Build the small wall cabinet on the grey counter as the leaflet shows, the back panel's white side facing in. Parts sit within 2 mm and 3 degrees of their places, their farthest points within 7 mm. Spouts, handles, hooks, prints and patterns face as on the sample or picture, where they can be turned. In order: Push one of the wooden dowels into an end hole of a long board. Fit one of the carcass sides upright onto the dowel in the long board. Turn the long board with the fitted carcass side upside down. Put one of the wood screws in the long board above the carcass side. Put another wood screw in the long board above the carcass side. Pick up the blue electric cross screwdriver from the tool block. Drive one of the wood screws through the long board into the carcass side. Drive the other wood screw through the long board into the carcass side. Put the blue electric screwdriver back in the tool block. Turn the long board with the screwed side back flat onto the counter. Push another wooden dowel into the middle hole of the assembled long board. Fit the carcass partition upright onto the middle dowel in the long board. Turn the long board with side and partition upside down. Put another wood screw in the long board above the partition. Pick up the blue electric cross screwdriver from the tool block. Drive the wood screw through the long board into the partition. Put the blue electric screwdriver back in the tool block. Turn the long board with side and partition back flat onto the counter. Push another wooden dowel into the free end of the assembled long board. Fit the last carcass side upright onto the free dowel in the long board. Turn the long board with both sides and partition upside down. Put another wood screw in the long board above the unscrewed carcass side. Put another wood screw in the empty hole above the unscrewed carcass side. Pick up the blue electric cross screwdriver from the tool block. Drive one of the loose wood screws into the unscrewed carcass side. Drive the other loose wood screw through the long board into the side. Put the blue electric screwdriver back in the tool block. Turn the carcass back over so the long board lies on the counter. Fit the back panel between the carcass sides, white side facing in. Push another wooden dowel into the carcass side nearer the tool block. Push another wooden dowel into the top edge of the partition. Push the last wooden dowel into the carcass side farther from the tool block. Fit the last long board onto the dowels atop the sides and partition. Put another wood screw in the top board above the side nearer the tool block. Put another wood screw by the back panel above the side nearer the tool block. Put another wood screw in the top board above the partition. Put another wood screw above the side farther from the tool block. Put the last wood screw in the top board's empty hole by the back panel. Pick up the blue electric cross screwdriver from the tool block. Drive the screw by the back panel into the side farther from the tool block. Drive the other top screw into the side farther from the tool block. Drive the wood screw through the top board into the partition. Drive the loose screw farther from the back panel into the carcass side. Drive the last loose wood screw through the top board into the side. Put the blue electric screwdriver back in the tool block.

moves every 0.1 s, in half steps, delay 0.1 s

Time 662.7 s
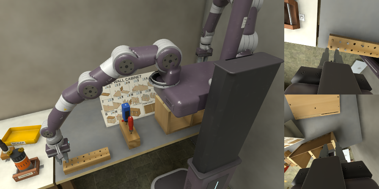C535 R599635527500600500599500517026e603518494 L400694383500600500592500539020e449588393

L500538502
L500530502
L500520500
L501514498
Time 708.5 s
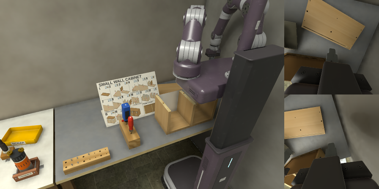C535 R628652566500600500599500517000e632535532 L577665551494599514593500538000e570548508

R472592577510510508500 L391504552504502501500
R473594579513512511500 L388504555508504500500
R473592579516514513500 L387502557514506499500
R475582572516516513500 L389502559520508497500
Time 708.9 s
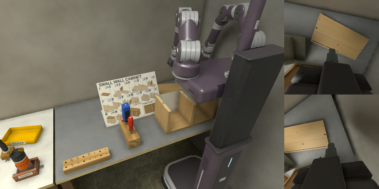C535 R622672583495600504599505511000e630556544 L554666563495599516593499536000e555552513

R477574564516514513500 L385502560524510498500
R481552548513510509500 L391508558526510498500
R489530530508506506500 L400516554529512499500
R495512514 L418538543529512499500
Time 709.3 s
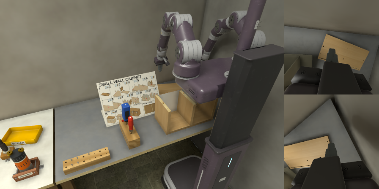C535 R617688597488598514599512502000e630575549 L531668577500595532595490529000e538558515

R499502502502502501500 L442558533529510499500
L470572520527510499500
L490578509523508500500
L500562502516506500500
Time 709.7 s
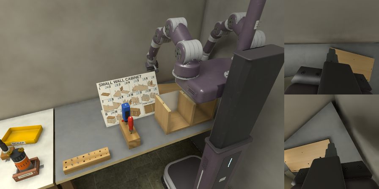C535 R617690599486598515599514501000e630578549 L518679585505587549597484518000e530579510

L502538500511504501500
L502516500506502500500
hold
L501498498
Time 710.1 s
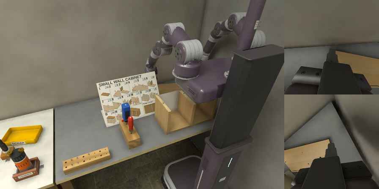C535 R617690599486598516599514501000e630578549 L517689586507583556598483514000e530594505

hold
hold
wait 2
R500496498
hold
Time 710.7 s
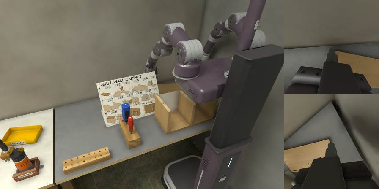C535 R617690599486598516599514501000e630578549 L518689586507582556598483514000e530594504

hold
hold
R498510499 L500512498
R498524499 L500528500
R498540500 L500546502500498500500
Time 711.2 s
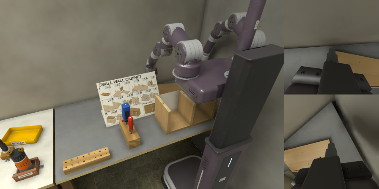C535 R616691599486598516599514501000e630579549 L518690586507582556598483514000e530596504

R497550503502498501500 L500558502
R496558501 L502564500
R498556499 L504558499
R495544495 L506544499
